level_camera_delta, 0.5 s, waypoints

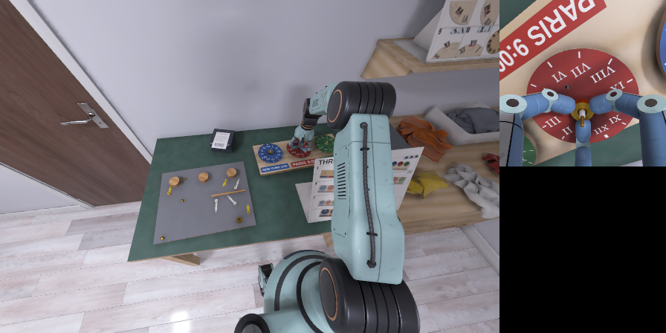R 266 686 591, 0 100 0, -65 0 76, 20, tips 0 -18 132, 15 8 132, -16 10 132. Base. Head -7 56. Camera 733, 0 83 56, 100 0 0

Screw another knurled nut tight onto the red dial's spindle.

R501500499500635500485t500504498i493497496m507495495 B500500500
